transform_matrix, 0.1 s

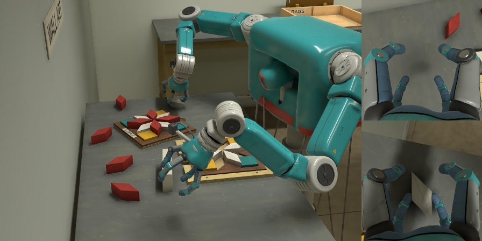R 326 -438 40, 1 -57 -82, -70 58 -41, 65, tips 0 -45 123, 45 0 123, 0 33 123, -33 0 123. L 597 311 136, 58 -27 -77, 20 -87 46, 75, tips 0 45 123, 44 0 123, 0 -44 123, -44 0 123. Base. Camera 929 1269 759, -31 -85 -42, -93 35 -2
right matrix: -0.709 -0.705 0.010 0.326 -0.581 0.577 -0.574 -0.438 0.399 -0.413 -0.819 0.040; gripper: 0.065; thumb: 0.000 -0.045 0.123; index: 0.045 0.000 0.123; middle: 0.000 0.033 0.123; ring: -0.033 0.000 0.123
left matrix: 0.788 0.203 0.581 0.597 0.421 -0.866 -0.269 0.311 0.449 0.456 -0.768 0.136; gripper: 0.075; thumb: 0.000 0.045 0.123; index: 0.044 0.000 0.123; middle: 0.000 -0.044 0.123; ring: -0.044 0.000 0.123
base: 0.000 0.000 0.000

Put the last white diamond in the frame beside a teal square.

right matrix: -0.694 -0.719 0.025 0.327 -0.601 0.560 -0.570 -0.437 0.396 -0.411 -0.821 0.047; gripper: 0.050; index: 0.046 0.000 0.123; middle: 0.000 0.027 0.121; ring: -0.027 0.000 0.122
left gripper: 0.076
base: 0.000 0.000 -0.001
